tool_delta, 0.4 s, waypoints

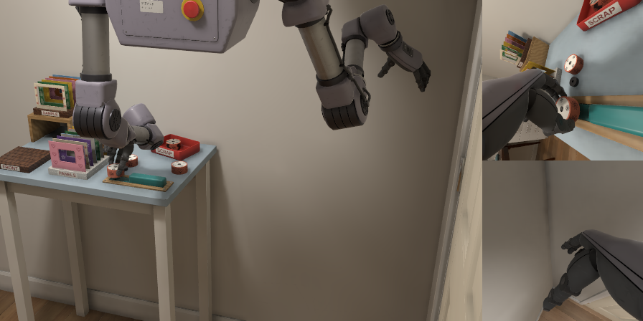R 464 475 1684, -1 87 48, 98 10 -17, 96, tips 15 -12 123, 26 105 124, 5 106 125, -16 106 122, -40 102 103. L -378 774 1706, -33 94 -13, 38 1 -92, 44, tips 15 -17 124, 23 -76 126, 5 -77 125, -12 -43 55, -28 -40 51. Base. Camera 816, 0 40 92, 100 -1 0

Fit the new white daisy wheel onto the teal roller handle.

R500500501 L504500511500499500486t501494500i500503500m500503500r500500500l500501500 B500500500
